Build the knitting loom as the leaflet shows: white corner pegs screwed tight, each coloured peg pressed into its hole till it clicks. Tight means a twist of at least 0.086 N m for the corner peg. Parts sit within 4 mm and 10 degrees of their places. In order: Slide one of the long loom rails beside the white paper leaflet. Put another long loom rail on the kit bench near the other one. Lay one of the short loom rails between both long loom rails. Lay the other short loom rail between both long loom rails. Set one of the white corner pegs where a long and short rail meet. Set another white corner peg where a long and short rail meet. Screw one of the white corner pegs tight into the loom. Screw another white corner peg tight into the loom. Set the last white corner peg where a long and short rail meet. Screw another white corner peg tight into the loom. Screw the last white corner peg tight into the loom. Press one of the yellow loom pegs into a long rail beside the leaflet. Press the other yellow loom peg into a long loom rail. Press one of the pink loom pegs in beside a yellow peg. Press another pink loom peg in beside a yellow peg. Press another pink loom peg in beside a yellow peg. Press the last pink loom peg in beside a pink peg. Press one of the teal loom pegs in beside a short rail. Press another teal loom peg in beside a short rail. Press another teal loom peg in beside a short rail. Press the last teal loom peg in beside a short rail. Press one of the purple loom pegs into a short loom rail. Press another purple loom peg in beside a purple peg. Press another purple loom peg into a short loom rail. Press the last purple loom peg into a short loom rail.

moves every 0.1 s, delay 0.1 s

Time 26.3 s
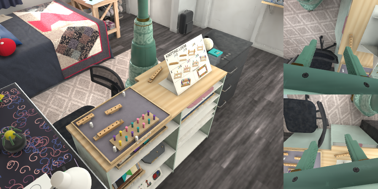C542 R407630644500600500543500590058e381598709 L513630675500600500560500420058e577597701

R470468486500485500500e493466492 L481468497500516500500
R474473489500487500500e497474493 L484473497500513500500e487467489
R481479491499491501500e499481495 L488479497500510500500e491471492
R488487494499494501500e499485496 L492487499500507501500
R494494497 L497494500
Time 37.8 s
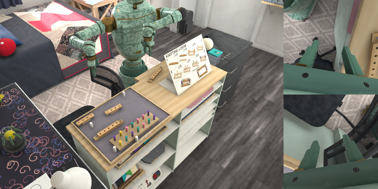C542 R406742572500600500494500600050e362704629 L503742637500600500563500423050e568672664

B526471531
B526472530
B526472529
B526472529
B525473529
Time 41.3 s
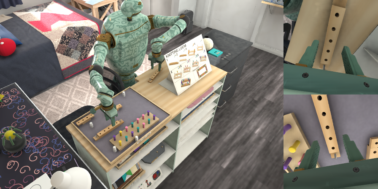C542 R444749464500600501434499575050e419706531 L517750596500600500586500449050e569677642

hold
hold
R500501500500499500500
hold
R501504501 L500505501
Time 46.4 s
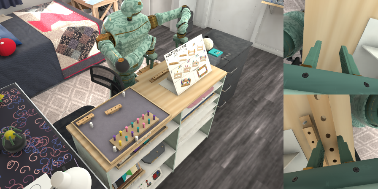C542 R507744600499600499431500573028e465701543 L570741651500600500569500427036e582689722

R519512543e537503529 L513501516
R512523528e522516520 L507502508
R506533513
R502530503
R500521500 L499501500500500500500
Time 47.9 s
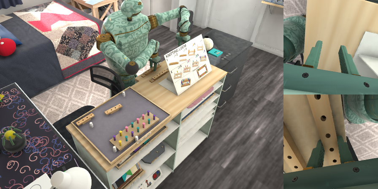C542 R513763613500600500430500571028e474716552 L574741655500600500568500427036e580691727

R500502501
hold
hold
R499502500500500500519
hold
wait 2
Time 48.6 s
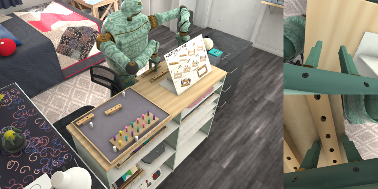C542 R513763613500600500430500571047e474716552 L574741655500600500568500427036e580691727

R500496501
R500487501e503487500
R499475500e503477498
R498464498e503466496
R491464490e494465489
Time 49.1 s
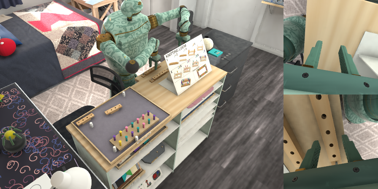C542 R513757613500600500430500571047e475711552 L574741655500600500569500427036e580691727

R480473477e478473479
R472485465e464484472
R468495460e455494470
R466500459e450499472
R465501459e446501476
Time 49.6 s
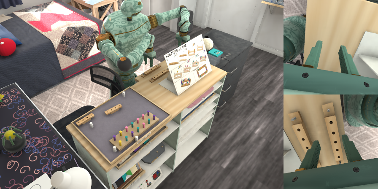C542 R501744599501600500430500571047e460701540 L574741655500600500568500427036e580691727

R465502458499500501497e443502480
R465502458e440502484
R466502458500501501500e438502490
R466502458e437501495
R465502458e438501501
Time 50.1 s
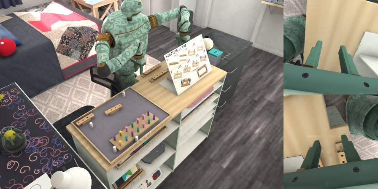C542 R481744575501600501430500572044e421704530 L574741655500600500568500427036e580691727

R465502458
R465502458
R465502458498501501500
R465502458
R465502458
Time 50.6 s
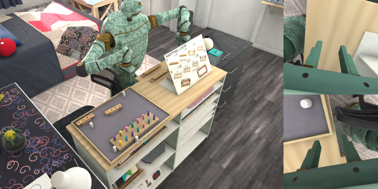C542 R464744554500600500431500572044e395704535 L574741655500600500568500427036e580691727

R465502457500500500497
R465502457
R465501458499501501500
R465501459
R465502459
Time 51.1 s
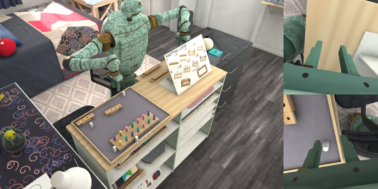C542 R443744529500600501431500573041e372699548 L574741655500600500568500427036e580691727

R465502458
R465501458
R465501459
R465502459499501500500
R465502458
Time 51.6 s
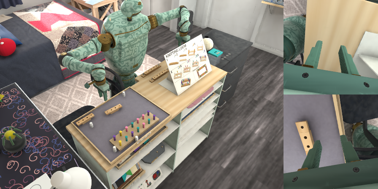C542 R424744507500600501431500573041e368697552 L574741655500600500568500427036e580691727

R465502458
R466502459
R468504462
R471508466
R478512475499501501497
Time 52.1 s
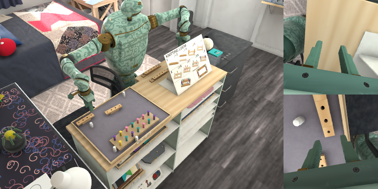C542 R408744487501600501432500573041e372699549 L574741655500600500568500427036e580691727

R488516486
R495514494
hold
hold
hold
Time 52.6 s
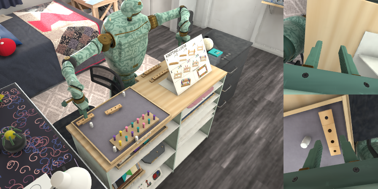C542 R401750479500600500432500574038e375701546 L574741655500600500568500427036e580691727

hold
hold
R501508502
R502515502
R502520501
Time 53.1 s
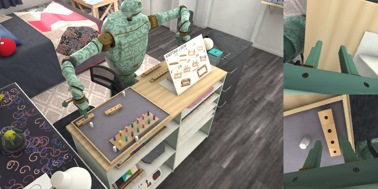C542 R402753480500600500432500574038e374701547 L574741655500600500568500427036e580691727

R501523501
R500520501
R499514501
R499508500
hold
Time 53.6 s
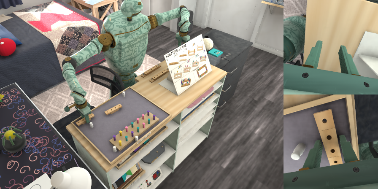C542 R402761480500600500432500574038e374703547 L574741655500600500568500427036e580691727

hold
R500500501500500500479
hold
hold
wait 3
R500491500
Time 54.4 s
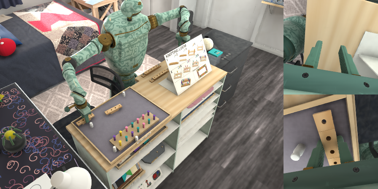C542 R402761480500600500432500574027e374702547 L574741655500600500568500427036e580691727

R500480501
R503469505500499500500
R509463510500497500500
R520472522500493500500
R531486533500489500500
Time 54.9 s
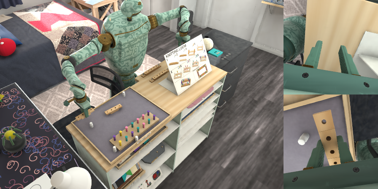C542 R405747483500600499430501571027e372699548 L574741655500600500568500427036e580691727

R536495539500487500500
R537500541501487499500
R538502541501487499500
R538502541501486499500
R538502541501486499500
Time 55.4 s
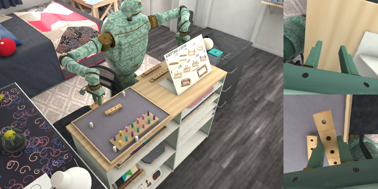C542 R423744502500600498416501555027e369697551 L574741655500600500568500427036e580691727

R538502542500487499500
R538502542500487500500
R537501541501486500500e516506486
R538502541501486499500
R538501541500487499500
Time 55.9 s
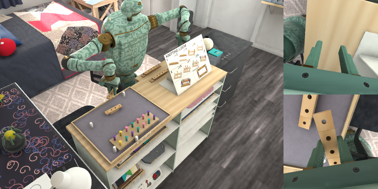C542 R446744526501600498404502529027e377701545 L574741655500600500568500427036e580691727

R537502541500487500500
R538502541500486500500
R538501541500486499500
R537501540500487499500
R537501540500487500500
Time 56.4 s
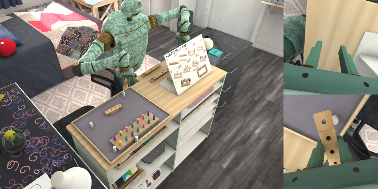C542 R465744546502600497400502506027e394706536 L574741655500600500568500427036e580691727

R537501540500487500500
R537501541500487499500
R537501541500487499500
R537501540500487499500
R537501540500487499500
